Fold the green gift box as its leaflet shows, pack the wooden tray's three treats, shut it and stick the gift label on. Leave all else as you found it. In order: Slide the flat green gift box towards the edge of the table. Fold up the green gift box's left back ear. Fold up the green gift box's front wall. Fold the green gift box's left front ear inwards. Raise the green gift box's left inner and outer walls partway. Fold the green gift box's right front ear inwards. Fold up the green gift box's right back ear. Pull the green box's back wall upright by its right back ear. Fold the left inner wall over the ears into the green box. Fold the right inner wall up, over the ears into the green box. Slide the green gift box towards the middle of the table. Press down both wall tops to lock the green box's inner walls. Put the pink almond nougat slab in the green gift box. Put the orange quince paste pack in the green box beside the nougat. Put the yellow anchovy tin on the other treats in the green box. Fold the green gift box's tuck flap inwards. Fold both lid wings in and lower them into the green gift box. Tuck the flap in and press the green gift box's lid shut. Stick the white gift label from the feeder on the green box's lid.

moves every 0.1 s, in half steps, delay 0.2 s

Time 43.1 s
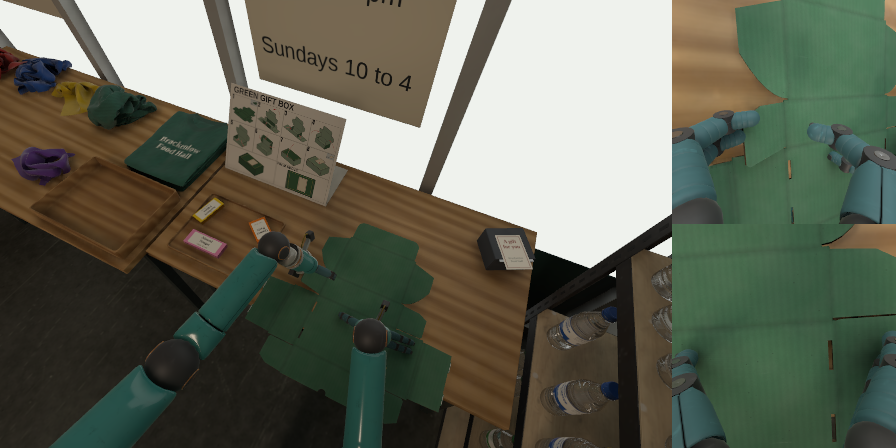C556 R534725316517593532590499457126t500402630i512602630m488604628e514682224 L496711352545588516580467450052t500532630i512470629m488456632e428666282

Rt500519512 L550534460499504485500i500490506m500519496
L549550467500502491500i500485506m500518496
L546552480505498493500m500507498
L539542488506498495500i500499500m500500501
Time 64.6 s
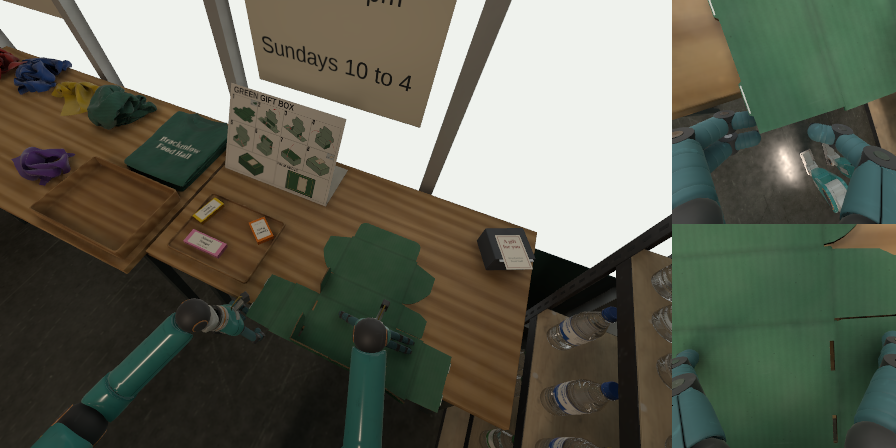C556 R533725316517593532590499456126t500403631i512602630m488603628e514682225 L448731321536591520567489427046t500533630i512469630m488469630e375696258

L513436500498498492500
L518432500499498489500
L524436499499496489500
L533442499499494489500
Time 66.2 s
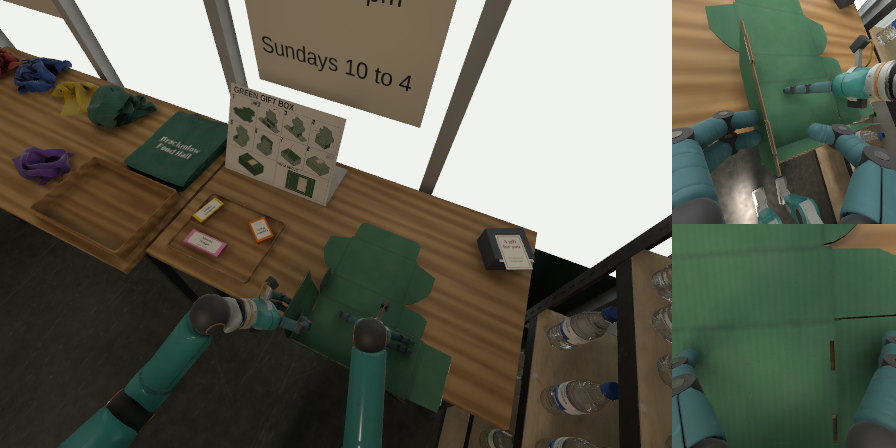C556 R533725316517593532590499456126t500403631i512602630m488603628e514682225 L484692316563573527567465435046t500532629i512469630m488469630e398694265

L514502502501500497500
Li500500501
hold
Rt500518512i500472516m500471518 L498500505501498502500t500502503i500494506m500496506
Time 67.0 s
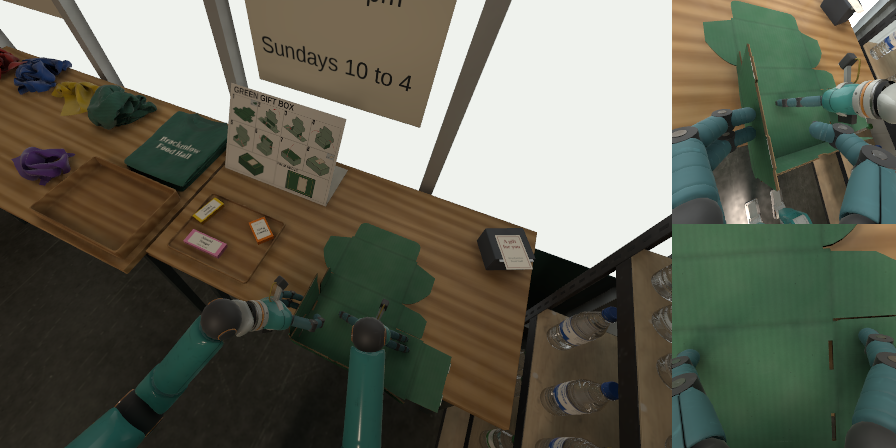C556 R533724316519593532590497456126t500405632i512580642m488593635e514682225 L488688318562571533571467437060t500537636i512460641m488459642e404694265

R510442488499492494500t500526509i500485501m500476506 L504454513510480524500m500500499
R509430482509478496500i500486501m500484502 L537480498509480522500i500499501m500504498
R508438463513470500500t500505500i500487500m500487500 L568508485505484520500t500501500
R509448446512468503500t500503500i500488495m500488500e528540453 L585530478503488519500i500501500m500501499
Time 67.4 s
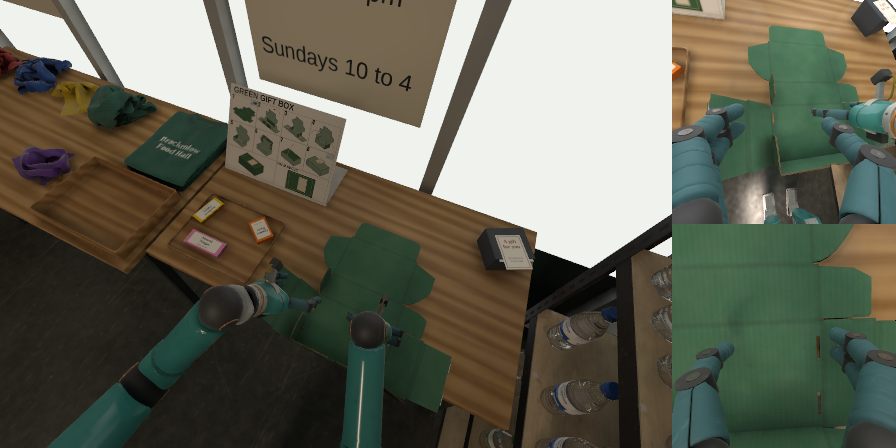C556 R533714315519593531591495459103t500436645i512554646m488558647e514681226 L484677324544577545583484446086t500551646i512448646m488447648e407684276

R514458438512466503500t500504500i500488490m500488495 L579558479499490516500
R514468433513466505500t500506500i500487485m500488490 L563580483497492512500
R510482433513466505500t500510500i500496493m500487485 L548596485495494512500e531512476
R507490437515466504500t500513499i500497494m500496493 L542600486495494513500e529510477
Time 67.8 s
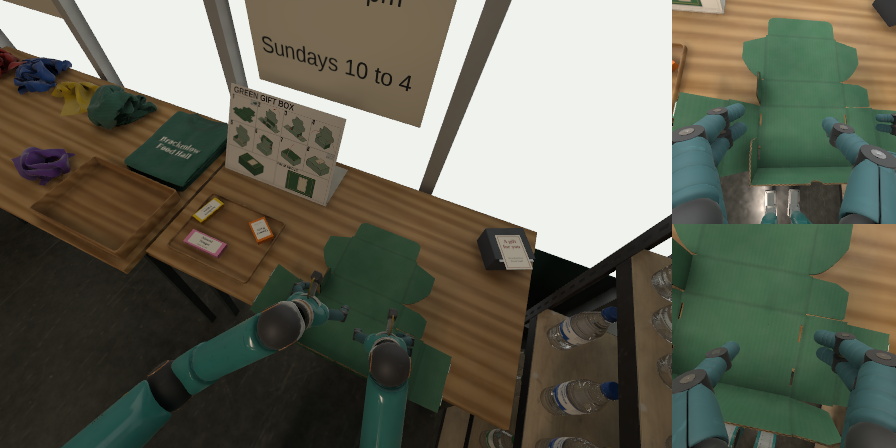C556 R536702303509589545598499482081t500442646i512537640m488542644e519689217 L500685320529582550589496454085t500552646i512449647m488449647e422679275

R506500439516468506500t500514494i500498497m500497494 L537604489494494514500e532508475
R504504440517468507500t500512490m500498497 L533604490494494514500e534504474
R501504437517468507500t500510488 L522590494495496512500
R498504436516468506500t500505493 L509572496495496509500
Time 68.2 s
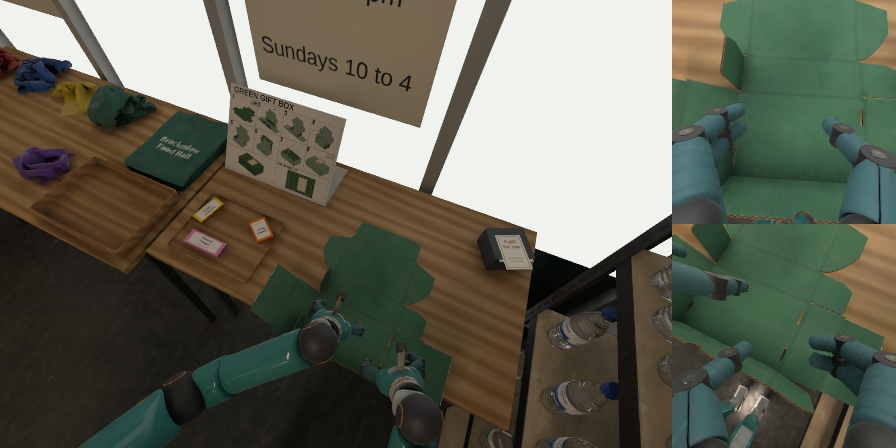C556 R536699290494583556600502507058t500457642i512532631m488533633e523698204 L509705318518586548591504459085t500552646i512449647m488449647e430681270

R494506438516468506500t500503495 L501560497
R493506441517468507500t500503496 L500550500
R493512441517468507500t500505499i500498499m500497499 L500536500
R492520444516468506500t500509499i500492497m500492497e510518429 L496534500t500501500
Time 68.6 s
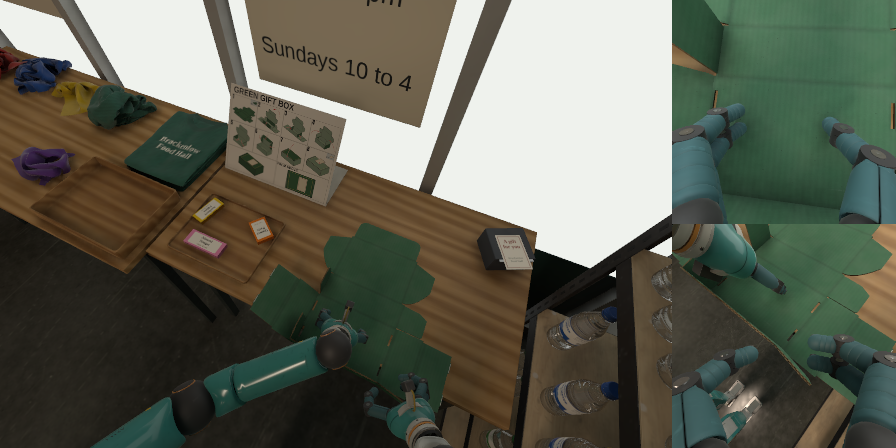C556 R535699277477574563595503531049t500465632i512531631m488531631e524704191 L511720317512588546592508461085t500552646i512449647m488449647e434682266

R490536447516470506500t500501500i500499500m500501500e515516417 L496534500
R488546452517472507500t500498499i500503501m500503501e503516420 Lt500503500
R492534470512482505500 Lt500504501
Rt500498499 Lt500505501
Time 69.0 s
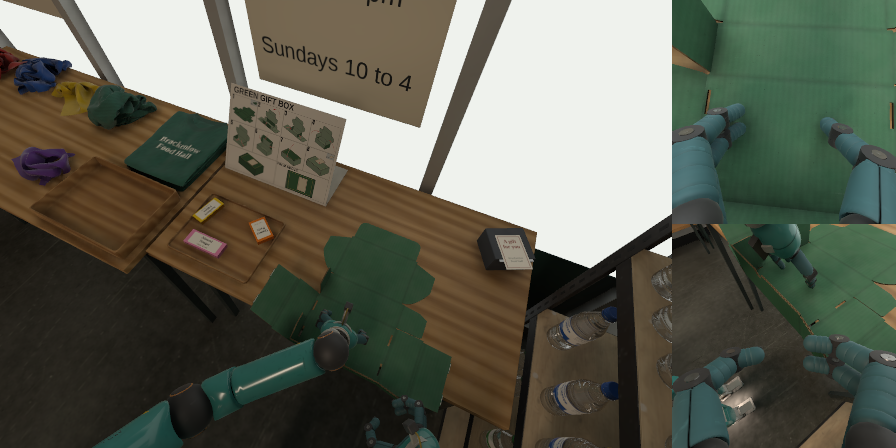C556 R532704264460565565585501552040t500471630i512527630m488528630e526708175 L511720317515587547592505460083t500549645i512449647m488448646e433683265

R502500504500498500500i500501500 Lt500506501
Lt500507501m500502501
R504506505
R509536505 L494534501t500507501
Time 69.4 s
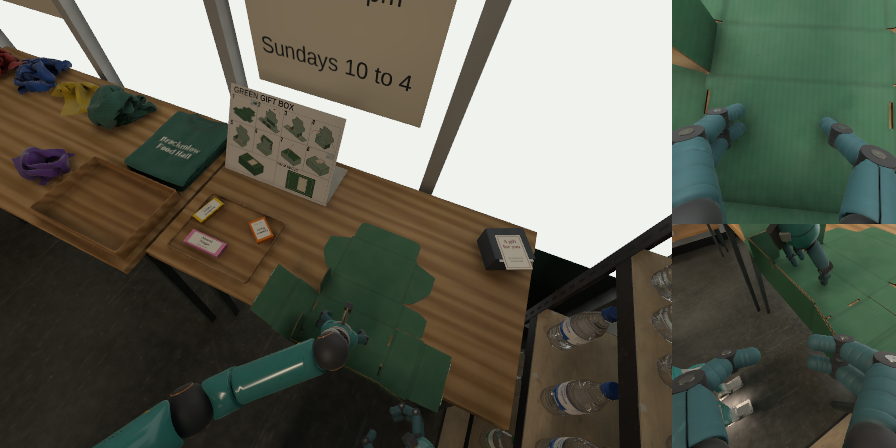C556 R531707261455562564582500557046t500468629i512531630m488531631e525709169 L511720317516587547592505460083t500549645i512449647m488448646e433683266

R516566506498498501500 L494536501t500508501
R517574516
R518562531500498500500 Lt500509500
R526534543
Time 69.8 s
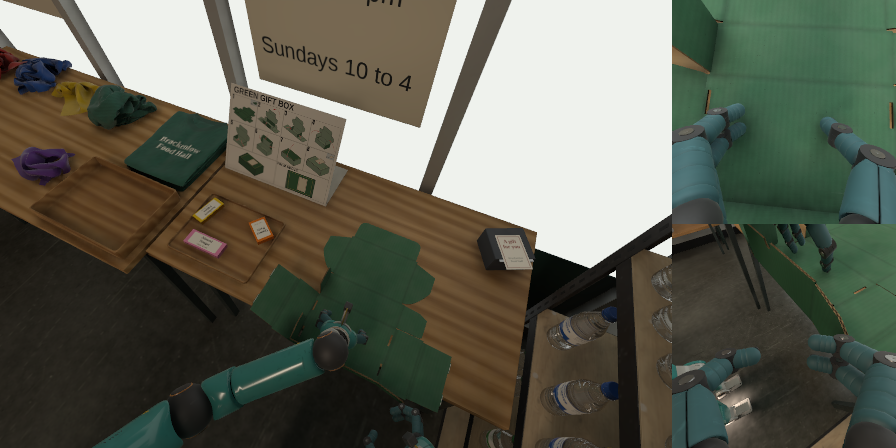C556 R533716262454562563581501558046t500468629i512531630m488531631e525709167 L511720317516587547592505460083t500550646i512449647m488449646e433684266

R534506550 Lt500509500m500501501
R529494555 Lt500509500
R517492558
R500492560 Lt500510500
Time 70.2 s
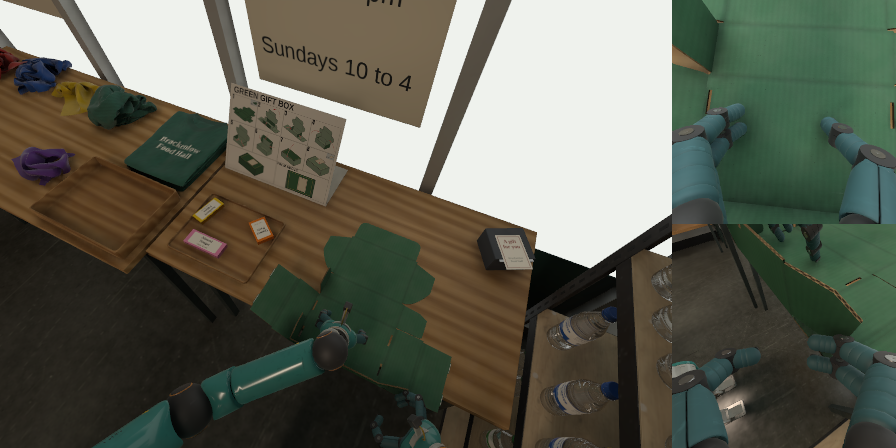C556 R539722270453562563581501559046t500468629i512531630m488531631e528708172 L511720317516587547592505460083t500550646i512449647m488450647e433684266

R487492560
R469494551
R458494543i500501501e475498530 Lt500511500
R450496534 Lm500500501
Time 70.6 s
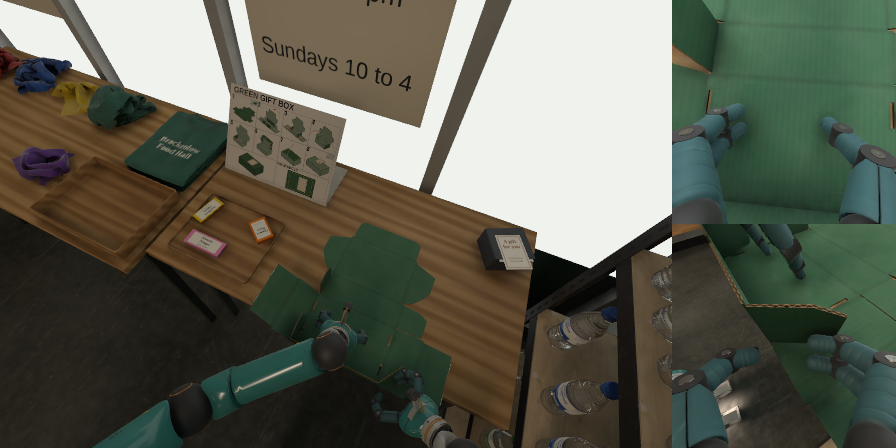C556 R538720282454562563581501559046t500468629i512531630m488531631e530705182 L511720317516587547592505460084t500551646i512449647m488450647e433684266

R447498528 Lt500511499m500499500
R447504519
R446504513i500499500 Lt500511499
R445504498 Lm500498501
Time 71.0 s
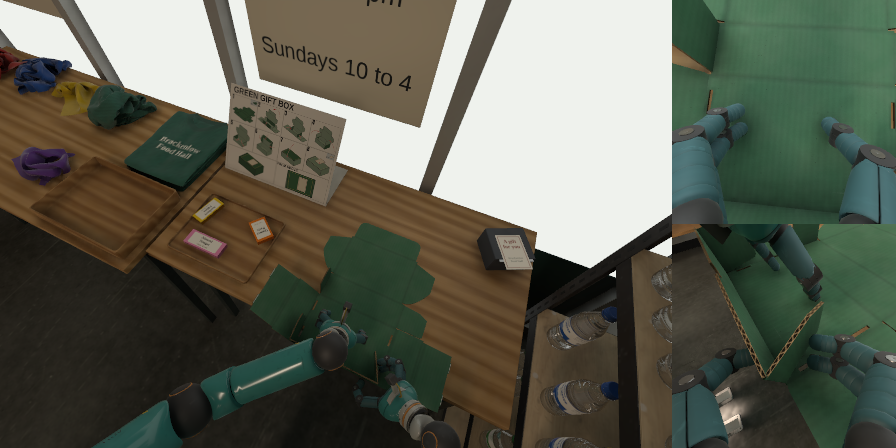C556 R526719289454562563581501558046t500468629i512532631m488531631e524705187 L511720317516587547592505460084t500551646i512449647m488451647e433684266

R451504486
R471504490
R492504497 Lm500497501
Lt500512500
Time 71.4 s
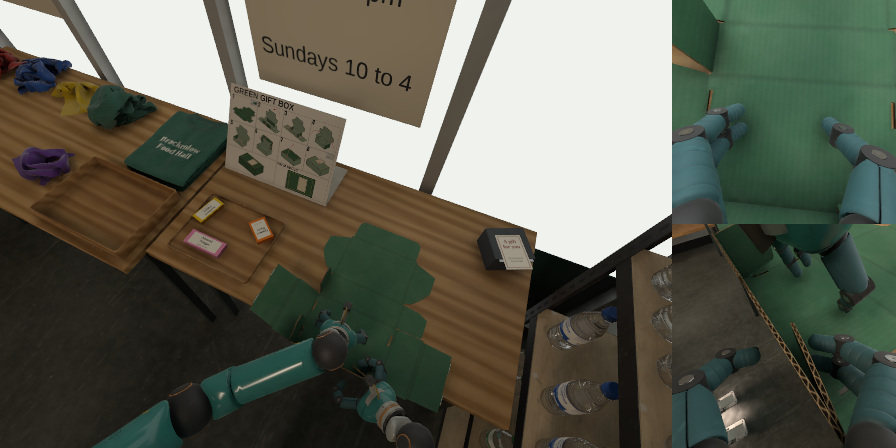C556 R515720287454562563581501558047t500468629i512531631m488532631e517707185 L511720317515587547592505460084t500551645i512449647m488450647e433684266

hold
Rm500497499 Lt500512499
R502502504 Lm500496500
Lt500513499
Rm500496499
hold
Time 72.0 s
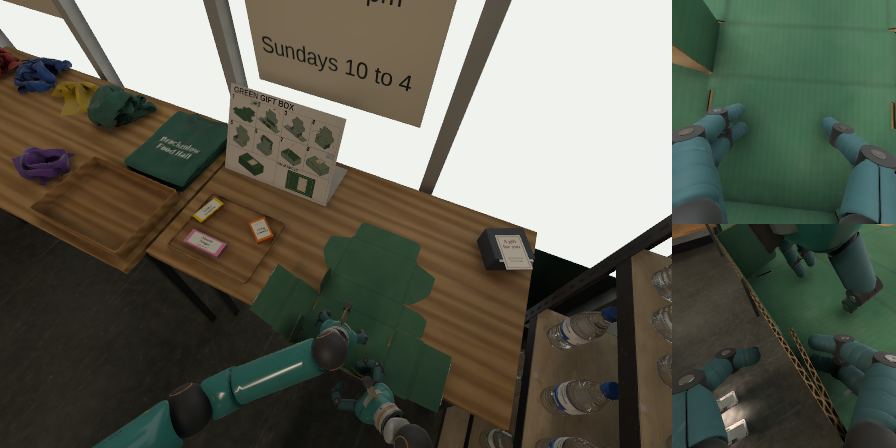C556 R515720287454562563581501558047t500468629i512531631m488533631e517708184 L511720317515587547592505460084t500551645i512449647m488450647e433683266

Lm500495500
Rm500496500
R514498506 Lt500513499
R549482514 Lm500494500
R576462514497504499500
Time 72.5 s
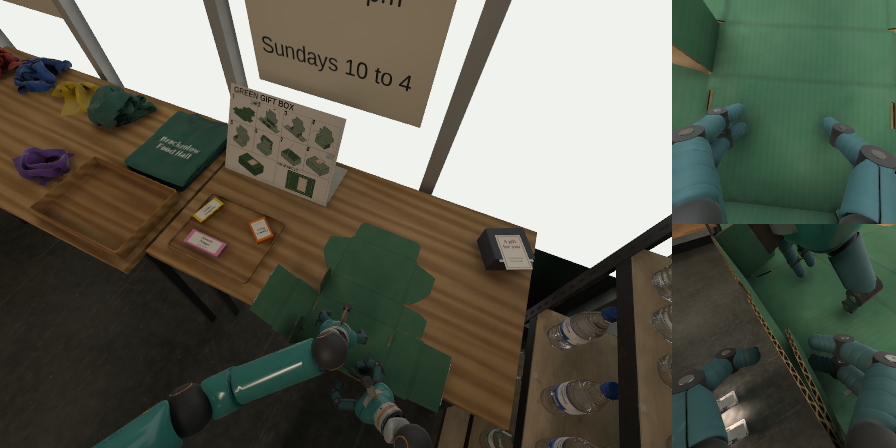C556 R515720287454562563581501558046t500468629i512531631m488532630e517708184 L511720317515587547592505460084t500551645i512449647m488450647e433684266

R578436500493512499500m500499500 Lt500513499
R567428492489520501500m500502500
R558444496483530502500 Lt500514499m500494500
R557468512479536503500
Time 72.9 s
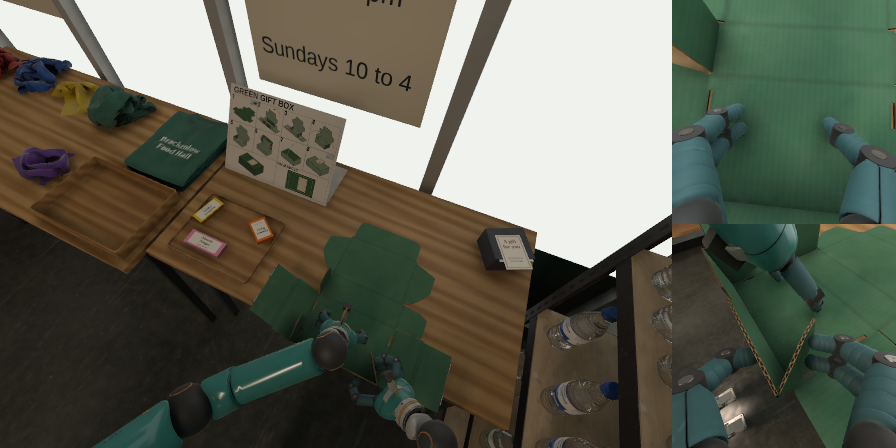C556 R527711288456564564583502555045t500467629i512531631m488529631e525705189 L511720317516587547592505460084t500551645i512449647m488450646e433684266

R568488534477540502500
R576498552477542502500
R577502562479542502500 Lm500493501
R572506570478540500500
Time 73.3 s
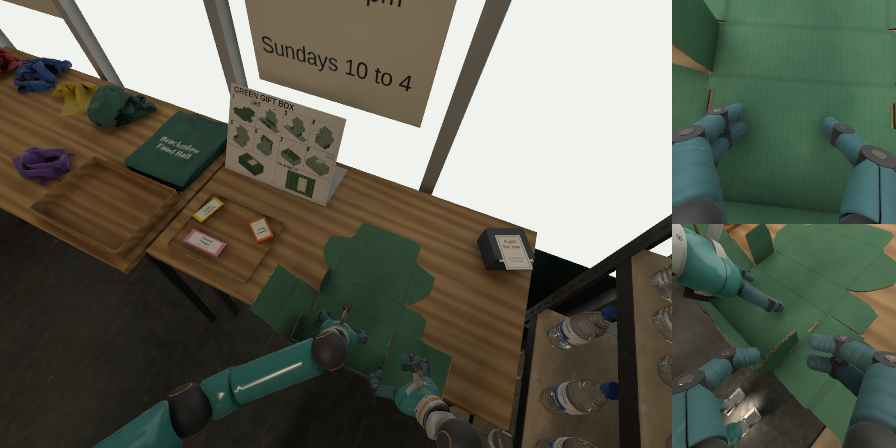C556 R541703290471572564594510532046t500467629i512531631m488531631e530700196 L511720317516587547592505460085t500552646i512449647m488450646e433684266

R564518576476540501500
R558534578476540501500 Lm500494500
R553546577476538501500
R546554571478538500500 Lt500503500i500501500m500498500
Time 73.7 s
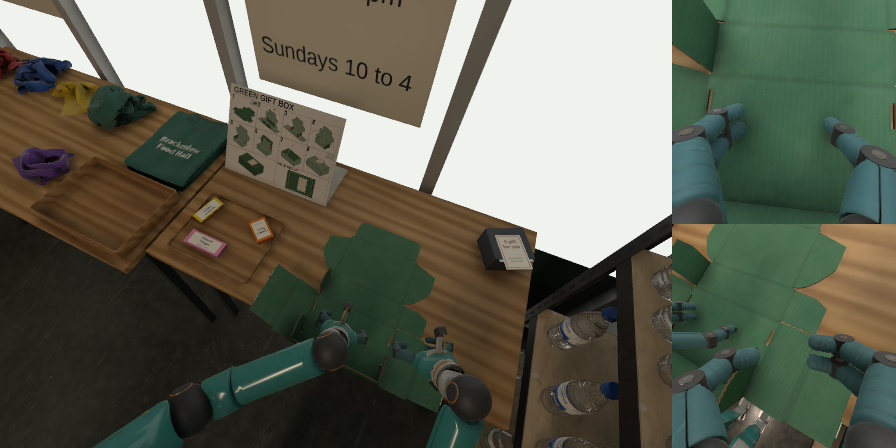C556 R556704303488581557599514500046t500467629i512531631m488531631e535689210 L511720317515587547592505461086t500553646i512449647m488449647e433683266

R534556555478536500500 Lt500496500i500504500m500502500
R520554537479530499500 Lt500492500i500506500m500505500
R510550520486518498500 Lt500492500m500507500
R503546510 Lt500495500i500501500m500507500
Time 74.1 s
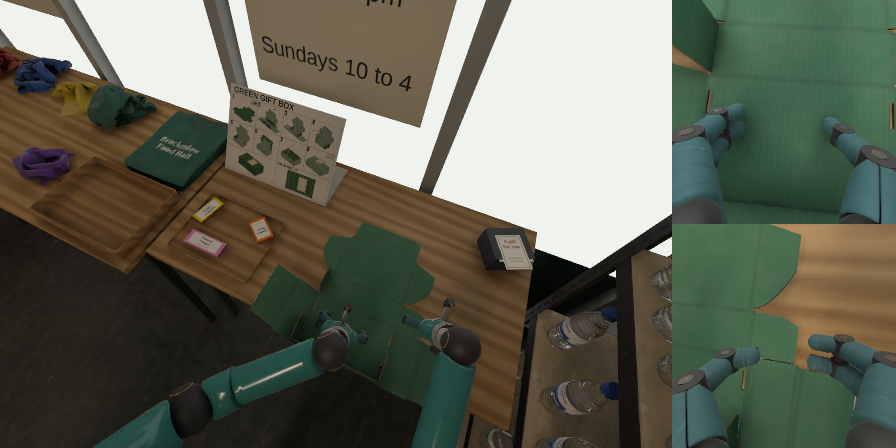C556 R566714317501590543595513470046t500467629i512531631m488531631e536673225 L511720317515587547592505460085t500552645i512451647m488447647e433683265

R500542504496502500500 Lt500497501i500499500m500507501
R500536504496500500500 Lt500498501i500497500m500506501
R500522504497500499500 Lt500499501
Lt500500501i500497500m500505501
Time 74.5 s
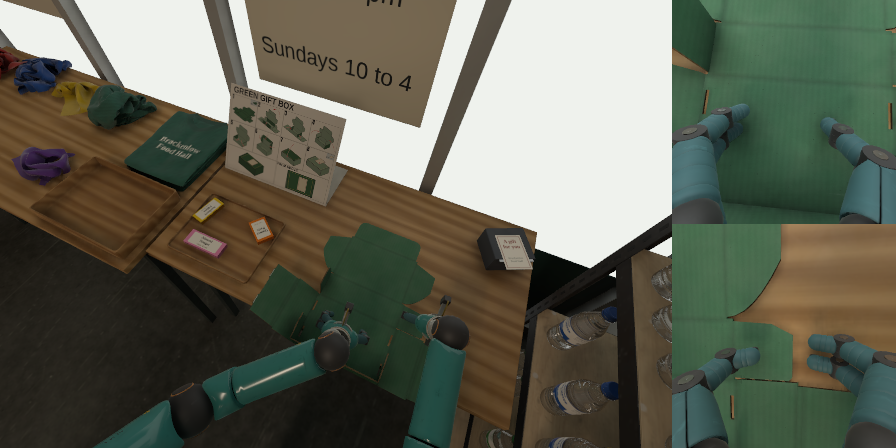C556 R567723319504593536592511462046t500467629i512531631m488531631e535666230 L512720317516587547592505460083t500550644i512454647m488446646e433683265

hold
Rm500502503 Lm500504501
R496512502m500503504 Lt500500501i500499500
R489506505
R482500509m500503504
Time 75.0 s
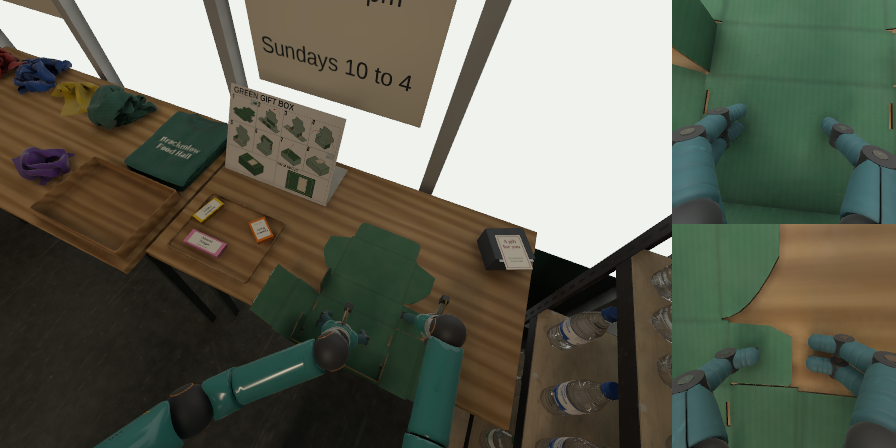C556 R567724320506593535592509462046t500467629i512531631m488530628e535664231 L512720317516587547592505460085t500550645i512451647m488446646e433683265

R481500511m500502503 Lt500501501i500499500
R483502511m500501502
R485500510
R488496508501500502500m500499501
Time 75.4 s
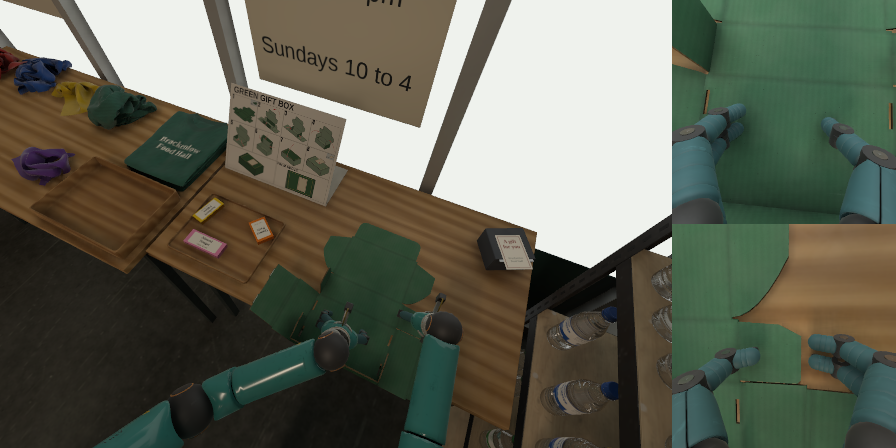C556 R564723321505594535592509462047t500468629i512531631m488533631e534664231 L512720317516587547592505460085t500551645i512451647m488446646e433683265

R492480506502498504500m500499500
R492466506503498505500m500498498
R488462508503498505500m500496498
R485466510501498506500m500495497
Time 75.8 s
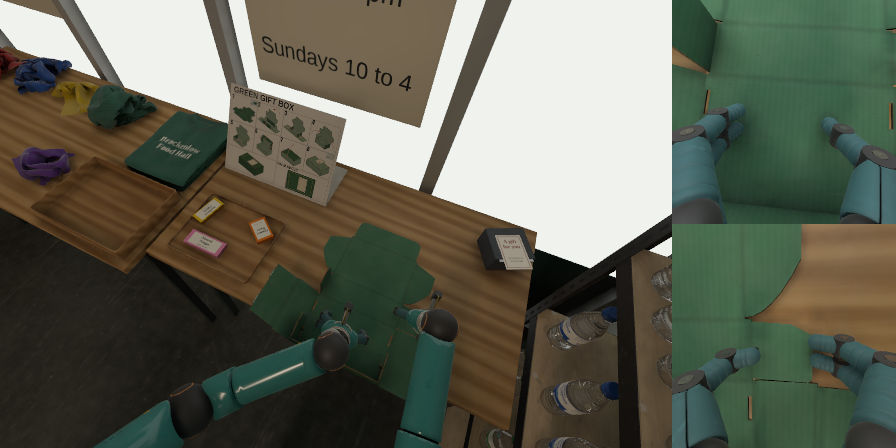C556 R562721322504593536592510462048t500468629i512531631m488535633e533665232 L512720317516587547592505460085t500551645i512450647m488446646e433684265

R483470511501498506500
R487476509501498506500m500499499
R506498499503498505500
R524518490501498506500
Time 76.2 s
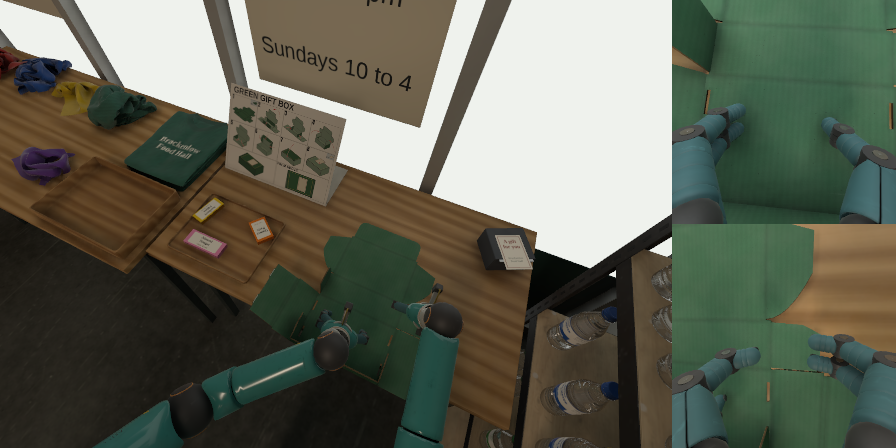C556 R558712324500593538592515464046t500468629i512531631m488531630e533664232 L512720317516587547592505460085t500551645i512450647m488447646e433683265

R532532489499498507500
R531530496496498506500
R525528501
R521526506495500504500
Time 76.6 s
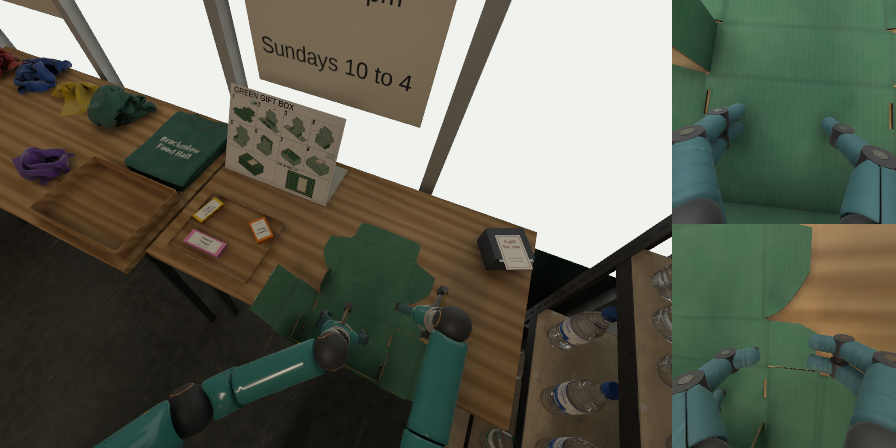C556 R561714322495592538592519465046t500468629i512531631m488531630e535664231 L512720317516587547592505460085t500551645i512450647m488447646e433683265

R518526505495500504500
R510516502
hold
hold
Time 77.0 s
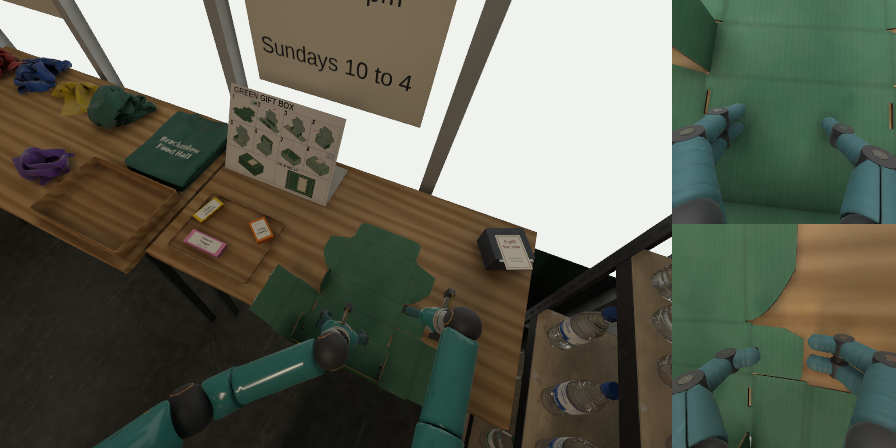C556 R565718322492593536591522465046t500468629i512531631m488531630e539651235 L512720317516587547592505460085t500551645i512450647m488447646e433683265

hold
hold
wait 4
Re502484504 L493534499 B501500500
L492534497
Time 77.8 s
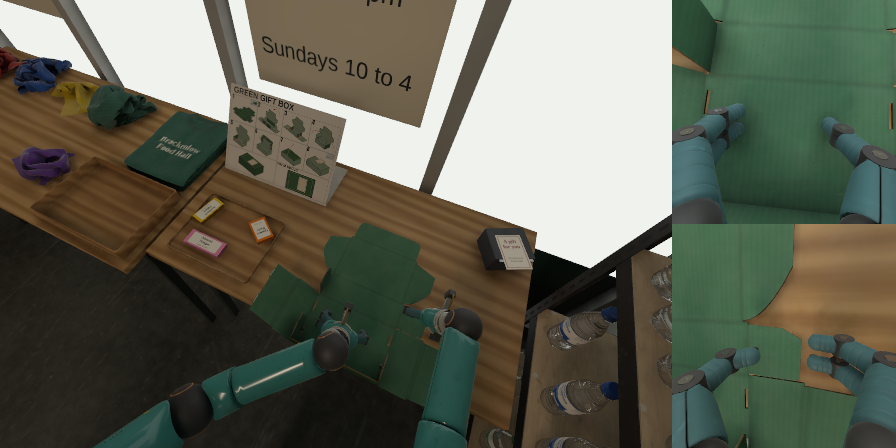C556 R566719322492593536591522465046t500468629i512531631m488531630e539649236 L512720317516587547592505460085t500551645i512450647m488447646e433683265

Re498518496 B501500500
R500506500 L492534497 B501500500
R501506497 L492534497 B502500500
R500502500 L489534496
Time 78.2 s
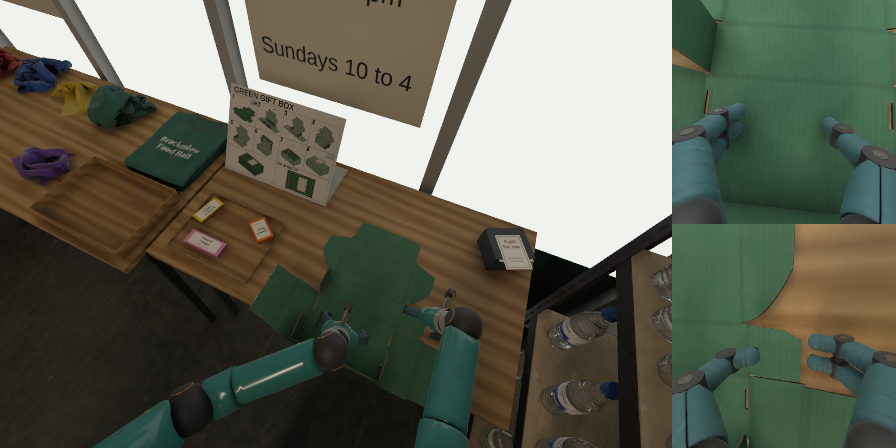C556 R566719322492593536591522465046t500468629i512531631m488531630e539649236 L512720317516587547592505460085t500551645i512450647m488447646e433684266

R499504498 L489534496 B502500500
R499504498 L491534495 B502500500
R499504498 L491534495 B502500500
R499504498 L491534495 B502500500
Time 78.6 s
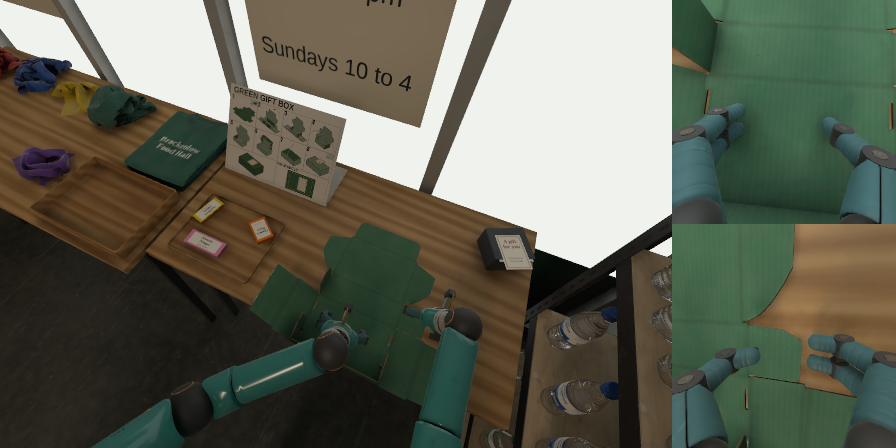C556 R566719322492593536591522465046t500468629i512531631m488531630e538656235 L511720317516587547592505460085t500551645i512450647m488447646e433684266

R499504498 L491534495 B503500500
R499504498 L491534495
R497504499 L491534495 B502500500
R499504498 L489534496 B503500500
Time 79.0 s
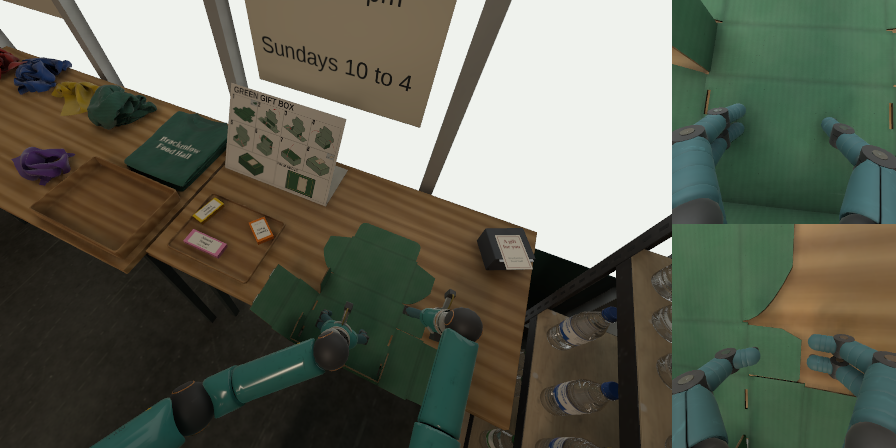C556 R566719322492593536591521465046t500468629i512531631m488531630e538659235 L512720317516587547592505460085t500551645i512450647m488447646e433685267

R499504498 L488534495
R499504498 L491534495 B502500500
R498504496 L491534495 B502500500
L491534495 B503500500
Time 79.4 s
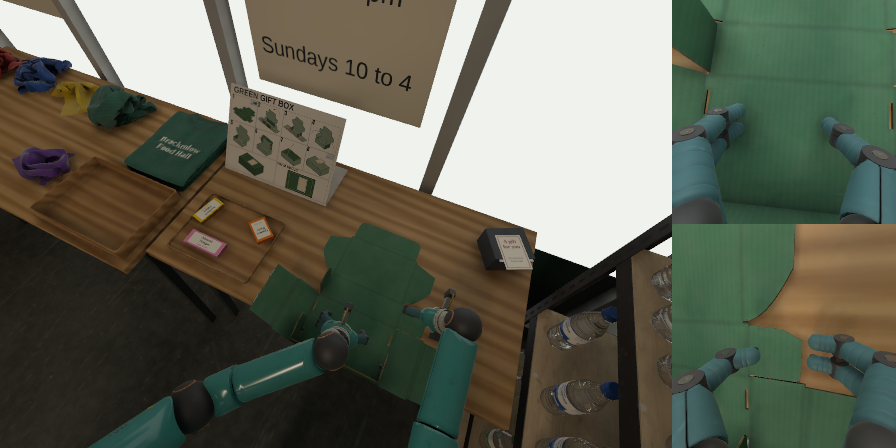C556 R566719322492593536591521465046t500468629i512531631m488531630e538662234 L512720317516587547592505460085t500551645i512450647m488447646e433686267

R500504500 L491534495
R500504500 B502500500
R499504498 L490534498
R500502500 L492534497 B501500500
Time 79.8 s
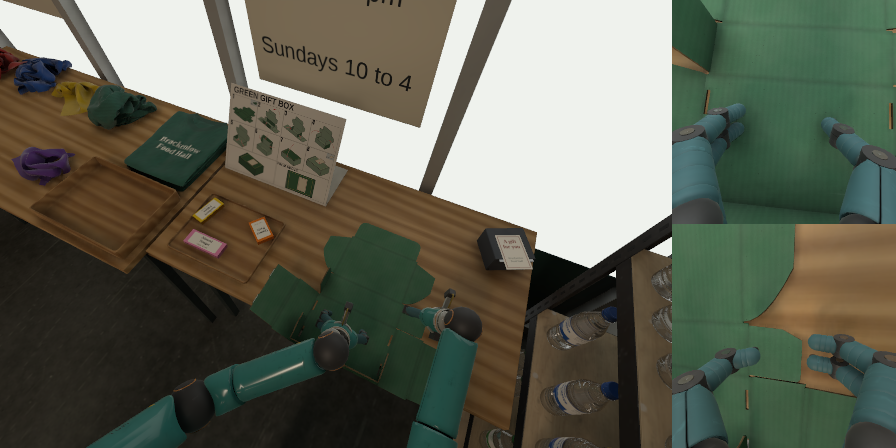C556 R566719322492593536591521465046t500468629i512531631m488531630e538664234 L512720317516587547592505460085t500551645i512450647m488447646e433686268

R500504500 L492534497 B501500500
B502500500
R501504502 L492534497
hold
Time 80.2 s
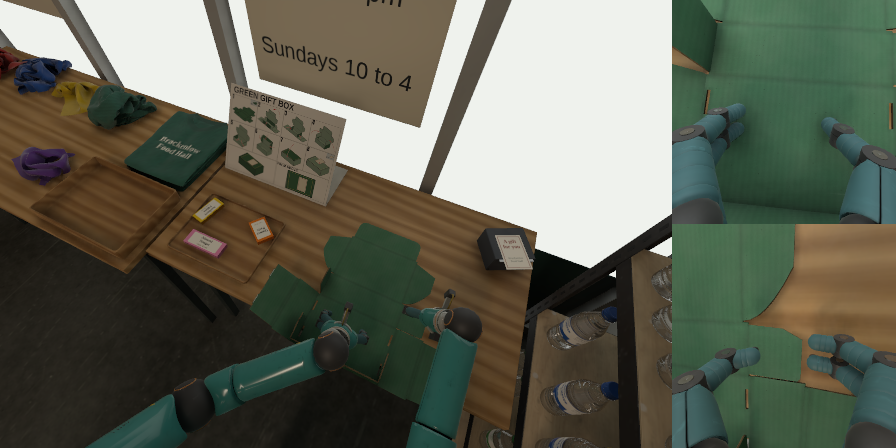C556 R566719322492593536591521465046t500468629i512531631m488531630e538665234 L512720317516587547592505460085t500551645i512450647m488447646e433686268

hold
hold
hold
R504512494498504487500 L502518504500500500500
R505520487499508476500 L501532502
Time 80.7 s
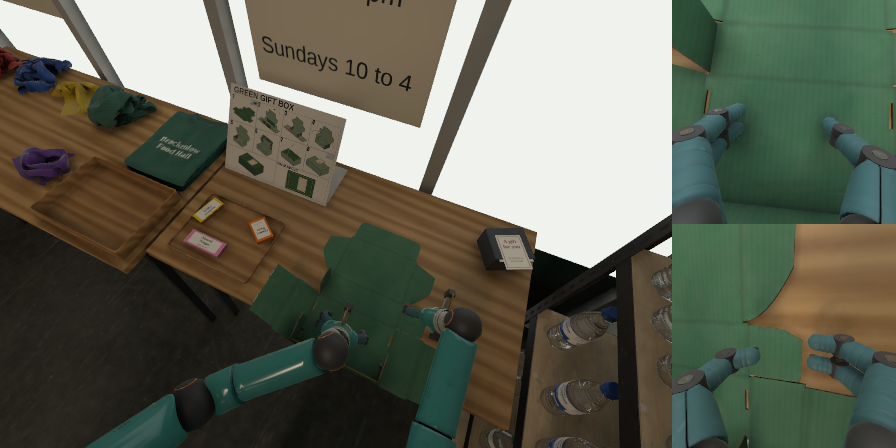C556 R566719322492593536591521465046t500468629i512531631m488531630e538666234 L512720317516587547592505460085t500551645i512450647m488447646e433687268

R502522490500506482500 L499536503
R502518499501504493500 Lm500505501
R501518502499502498500
hold
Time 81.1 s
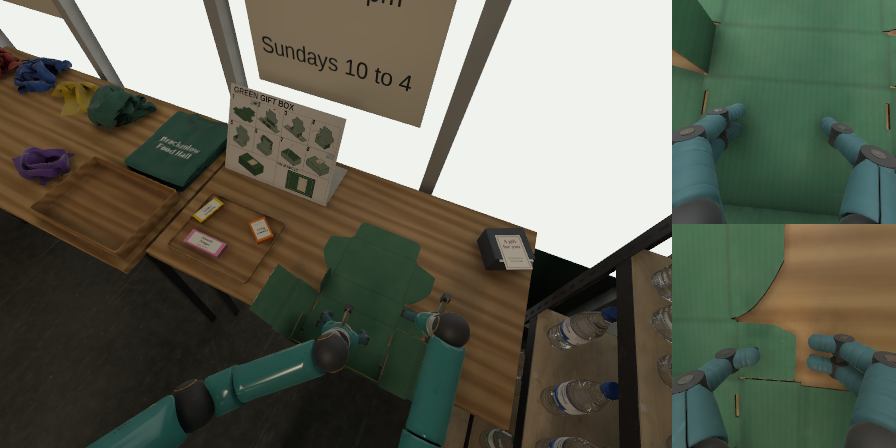C556 R567722320504593536592511462046t500468629i512531631m488531630e535673231 L512720317517586548592504460085t500550645i512450647m488445645e433687268

hold
R504504503
hold
R498504505
R487504511m500501501
R480504514
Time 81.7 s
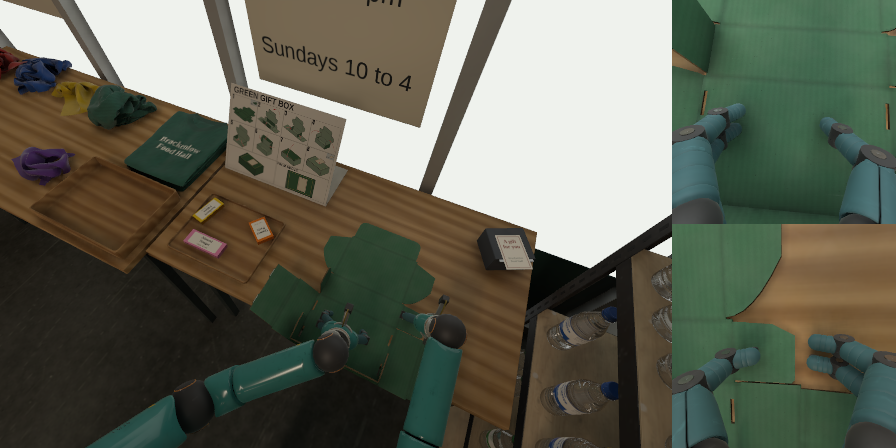C556 R567724320505593536591510461046t500468629i512531631m488531630e535674231 L512720317517586548592504460085t500549645i512450647m488444645e433687268

R481504511
R485496510
R490480507502498504500
R490466507503498505500
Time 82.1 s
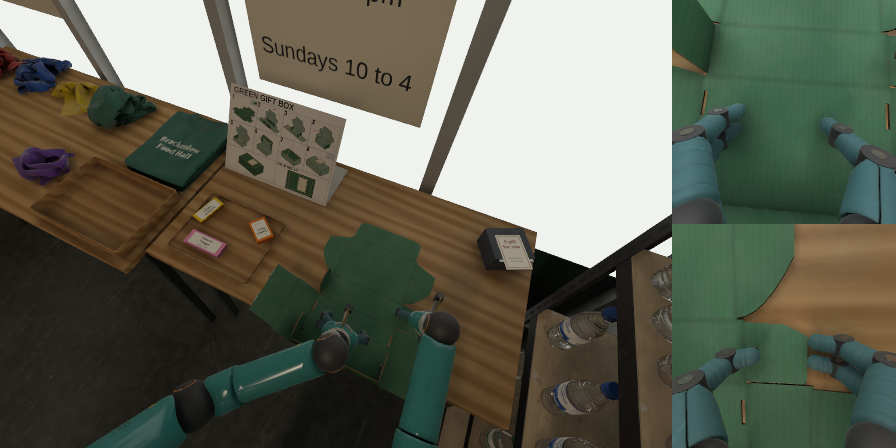C556 R563724321505593536591510461046t500468629i512531631m488531631e533673232 L512720317517586548592504460085t500549645i512450647m488444645e433687268

R487460509501498506500m500496499
R482462513501498506500
R478464515504498507500m500493498
R487478511504496507500m500492498
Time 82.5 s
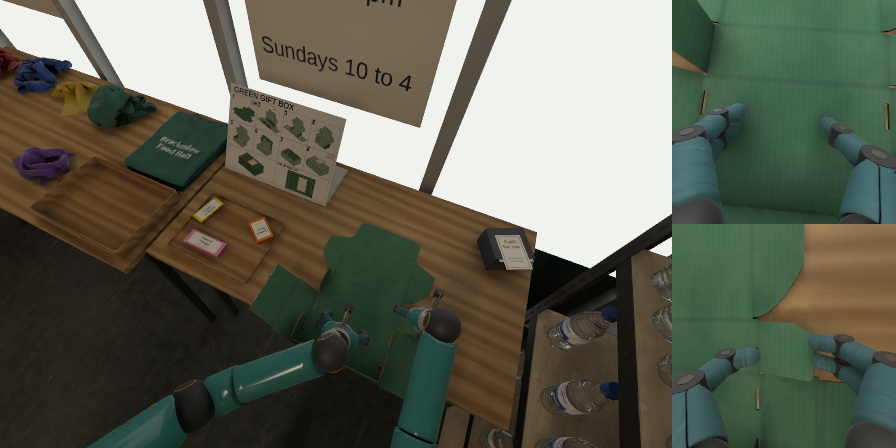C556 R561717322502593536592513462049t500468629i512531631m488536632e532673232 L512720317517586548592504460085t500549645i512450647m488444645e432687268

R509504500504496507500m500491498
R525524492502498508500m500491498
R530532494497498508500
R529532499496500506500m500495499
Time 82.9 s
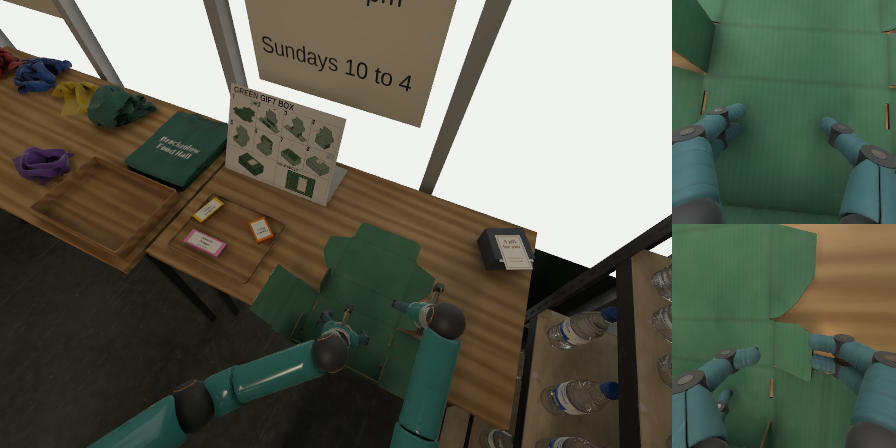C556 R559712323498592539592517464047t500468629i512531631m488533631e533672233 L512720317517586548592504460085t500549645i512450647m488444645e433687268

R529534506494500505500m500500501
R522532505m500503501
Rm500504501
R504508503499500503500
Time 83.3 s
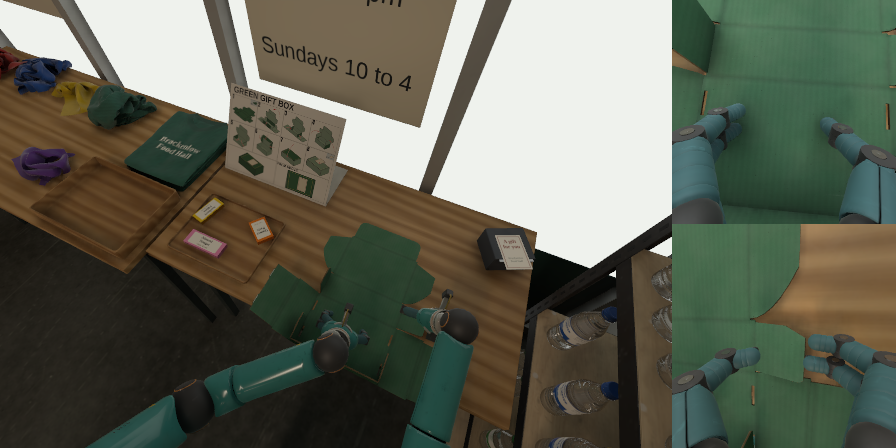C556 R565719322493593536591521464044t500468629i512531631m488527630e537668234 L512720317517586548592504460085t500549645i512450647m488444645e433687268

R502504504
R502504504500500500500
R492508506
R480514514
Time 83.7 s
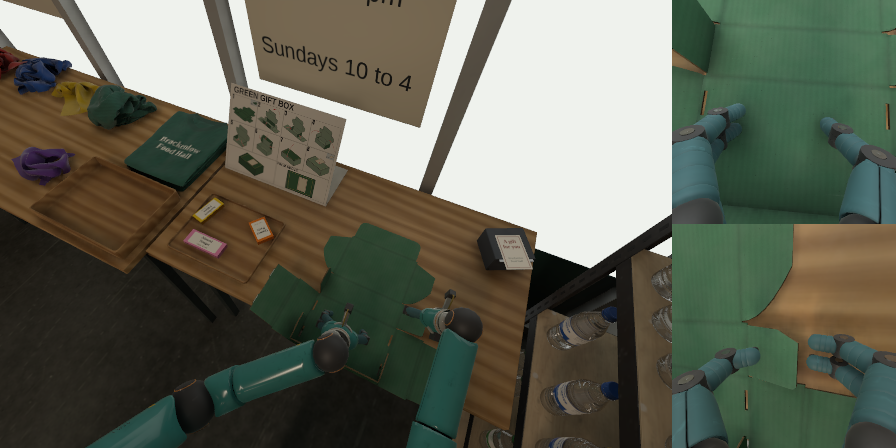C556 R566720322491593536591522464046t500468629i512531631m488530630e538665235 L512720317517586548592504460085t500549645i512450647m488444645e433687268

R469510518
R462492514502500504500
R458474514506496508500
R461464512511494513500
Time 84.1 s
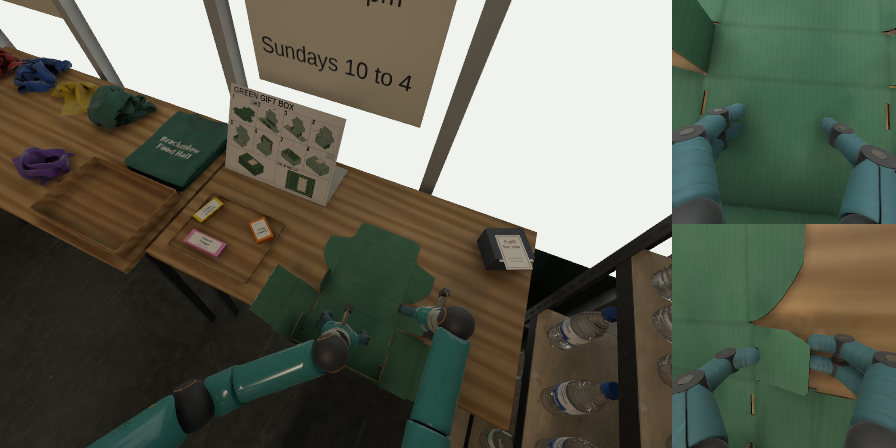C556 R562721324492593536591521464048t500468629i512533631m488532631e536666235 L512720317517586548592504460085t500549645i512450647m488444645e433687268

R468456516518492518500i500497499
R462464518521490521500i500497499
R455474517522490518500
R446484513519492515500i500497499
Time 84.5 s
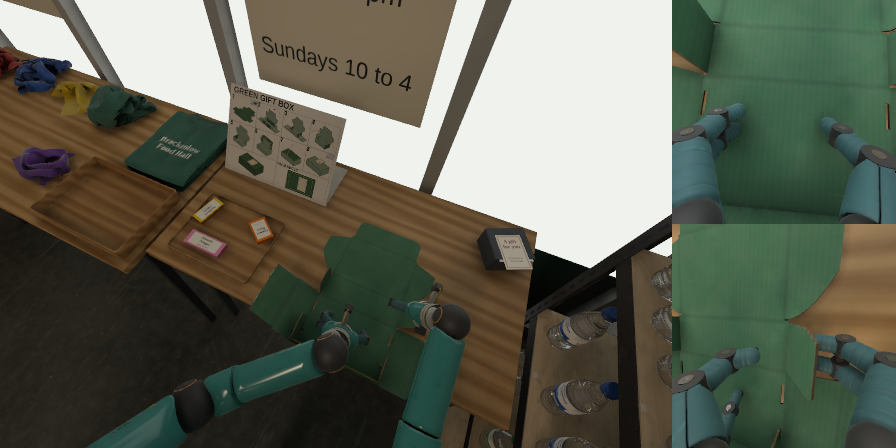C556 R554713326483589543590532470047t500468629i512533631m488531631e533670234 L512720317517586548592504460085t500549645i512450647m488444645e433687268

R444502514513494509500i500497499
R449524518512496501500i500499499
R455542522510498497500i500501500
R461550521508500498500
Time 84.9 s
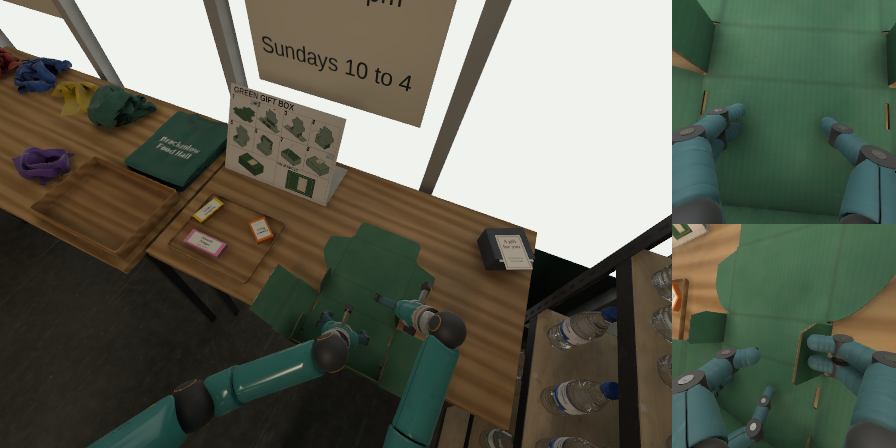C556 R543709329471579554587545481046t500468629i512530630m488532631e527675232 L512720317517586548592504460085t500549645i512450647m488444645e433687268

R473542518
Rm500499500
R499508503
hold
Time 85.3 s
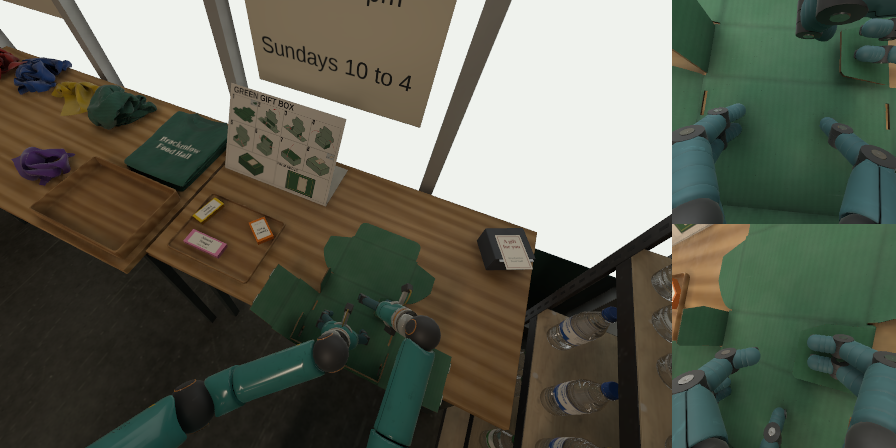C556 R534717333472576558588544484046t500468629i512531630m488531630e522679231 L512720317517586548592504460085t500549645i512450647m488444645e433687268

R502506504500500500500
hold
R502504504
hold
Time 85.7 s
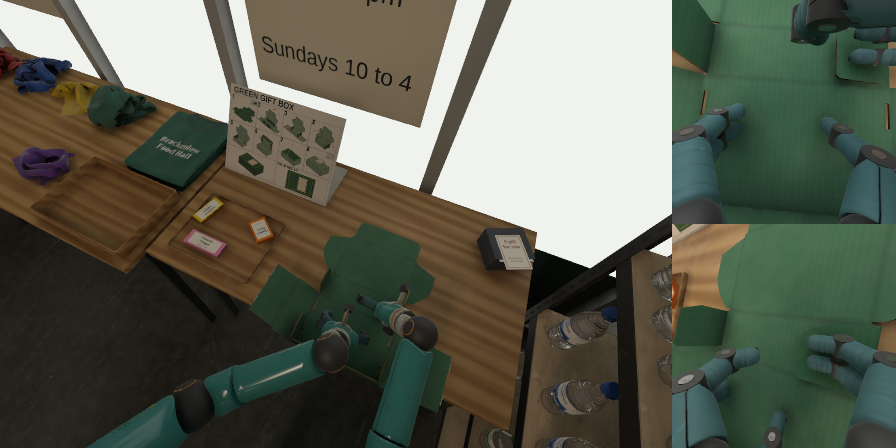C556 R534718333472576558588544484046t500468629i512531630m488531630e522679231 L512720317517586548592504460085t500549645i512450647m488444645e433687268

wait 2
Rm500501500
hold
R503508505m500501500
Rm500501501
